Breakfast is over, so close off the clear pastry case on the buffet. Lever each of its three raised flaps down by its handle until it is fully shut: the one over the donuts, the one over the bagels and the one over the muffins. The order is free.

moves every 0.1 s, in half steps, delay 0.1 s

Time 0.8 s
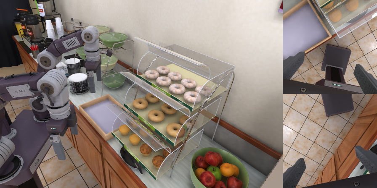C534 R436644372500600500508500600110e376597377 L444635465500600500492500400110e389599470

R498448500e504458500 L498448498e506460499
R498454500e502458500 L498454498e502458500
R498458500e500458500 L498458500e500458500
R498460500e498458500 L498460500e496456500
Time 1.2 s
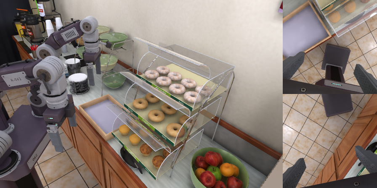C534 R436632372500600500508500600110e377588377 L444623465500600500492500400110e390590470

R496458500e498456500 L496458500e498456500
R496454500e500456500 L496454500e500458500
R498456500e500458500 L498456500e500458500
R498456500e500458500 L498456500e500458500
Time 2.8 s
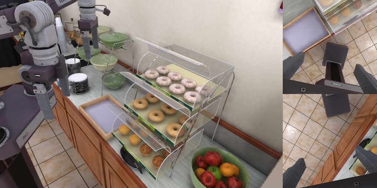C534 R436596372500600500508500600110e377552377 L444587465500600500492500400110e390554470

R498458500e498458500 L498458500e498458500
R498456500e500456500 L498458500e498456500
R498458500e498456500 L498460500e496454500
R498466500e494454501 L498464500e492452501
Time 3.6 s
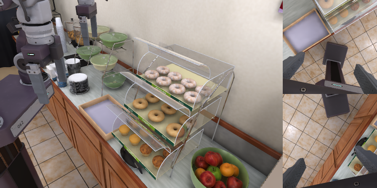C534 R436583372500600500508500600110e376535377 L444574465500600500492500400110e389537470

hold
hold
hold
hold
R511522521516500500480
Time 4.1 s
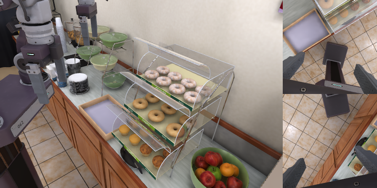C534 R436582372500600500508500600110e376535377 L444574465500600500492500400110e389537470

R525548541534500502500
R536566552549504504500
R541574556555508508500
R543576559555514510500
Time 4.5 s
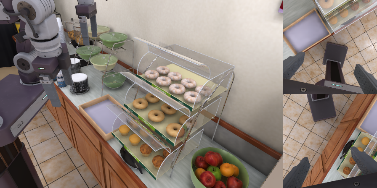C534 R441591379499598521509480597090e380537375 L444574466500600500492500400110e389537470

R545574561555520510500
R545572561554528512500
R543572559552532514500
R543572557550538518500
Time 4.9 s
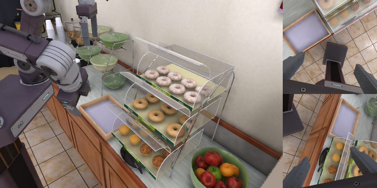C534 R451607391497582557524445580090e392543369 L444574465500600500492500400110e389537470

R547570557549542522500
R551570554545548527500
R553570554544554529500
R552570552540560534500
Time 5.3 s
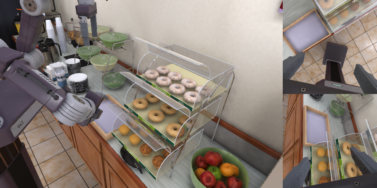C534 R461623403507557582553428545090e403553364 L444574465500600500492500400110e389537470

R552568548537562538500
R547564543531562541500
R545560537525562543500
R542556531519562546500
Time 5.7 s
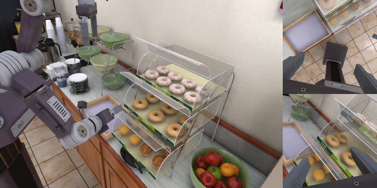C534 R473637413531538587580440497090e411562364 L444574465500600500492500400110e389537470

R540552530518562546500
R535546524514564549500
R531542521510564551500
R528538517508562551500
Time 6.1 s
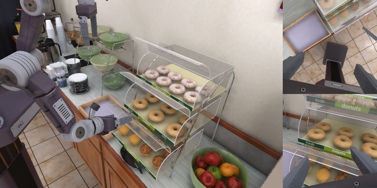C534 R482648419554541573584472453090e414565372 L444574465500600500492500400110e389537470

R524534517506556548500
R525530521502536530500
R525524523499514512500
R520518518
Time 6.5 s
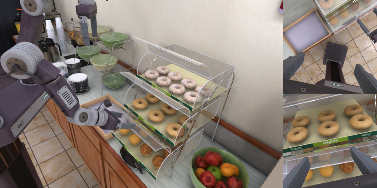C534 R488656423562557554566499424090e413563383 L444574466500600500492500400110e389537470

R511510509500500500464
hold
R498498500
hold
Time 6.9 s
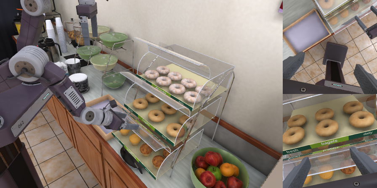C534 R492659425562558553565500424073e415566385 L444574465500600500492500400110e389537470

hold
hold
R498496500500500498494
hold
hold
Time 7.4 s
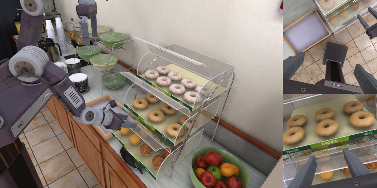C534 R491659425562558553565500424060e415566385 L444574465500600500492500400110e389537470

hold
hold
hold
R496494500
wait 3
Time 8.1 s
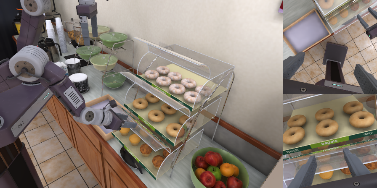C534 R491659425562558553565500424060e415566385 L444574465500600500492500400110e389537470

R487508491504500498490
R476524481505500493500
R462548470507500493500
R458570465507500493500
R460588468507500491500
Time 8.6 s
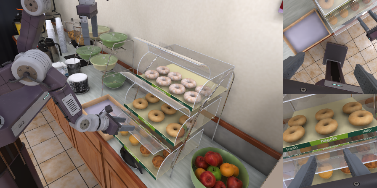C534 R488664423565552555565500424060e417570383 L444574466500600500492500400110e388537470

R467598474507498491500
R478604484507500491500
R489606495507500491500
R501600506507500491500
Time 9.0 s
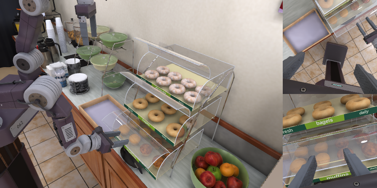C534 R482682417569541559565500424060e425592377 L443574465500600500492500400110e389537470

R510594513505500493500
R516580518504500496500
R519568522504500496500
R519554522502500496500
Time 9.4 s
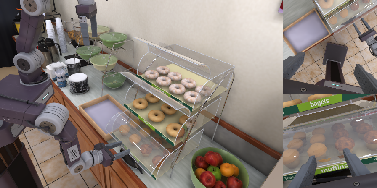C534 R485701419572530562565500424060e425618377 L444574465500600500492500400110e389537470

R518542520502500498500
R514532518500500500500
R512524515500500500500
R512520515
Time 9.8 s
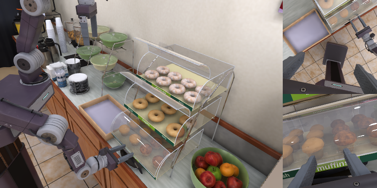C534 R489710423574525563565500424060e420632380 L444574465500600500492500400110e389537470

R512520515
hold
R507514509
hold
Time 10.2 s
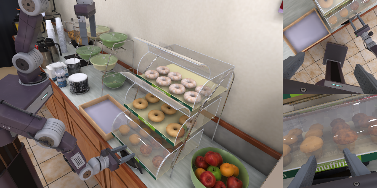C534 R491712424574524563565500424060e418637381 L442573465500600500492500400110e389537470

hold
hold
R500506504496500502520 L506502503
R496500500496500502530
